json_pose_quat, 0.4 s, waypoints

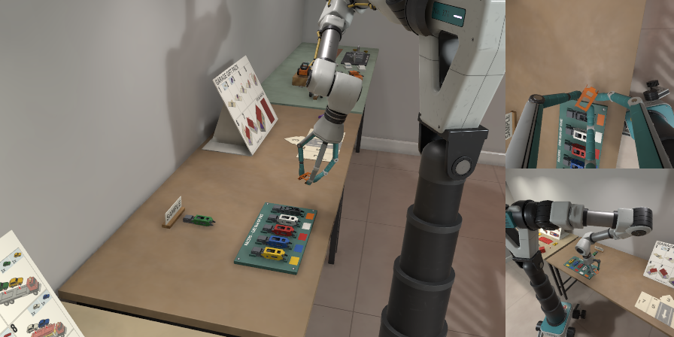R 188 -367 89, 20 -20 -96, -60 74 -28, 25, tips 0 -25 199, 13 10 199, -13 10 198. Base. Camera 641 972 746, -19 -89 -41, -98 19 3
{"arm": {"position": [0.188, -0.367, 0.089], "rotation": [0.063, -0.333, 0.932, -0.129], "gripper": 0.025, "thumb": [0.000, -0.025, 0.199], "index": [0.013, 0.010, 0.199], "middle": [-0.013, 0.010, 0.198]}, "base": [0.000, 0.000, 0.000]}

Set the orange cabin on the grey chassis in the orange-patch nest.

{"arm": {"position": [0.233, -0.325, 0.083], "rotation": [0.097, 0.066, 0.993, -0.023], "gripper": 0.010, "thumb": [0.000, -0.007, 0.194], "index": [0.013, -0.002, 0.197], "middle": [-0.012, -0.002, 0.196]}}
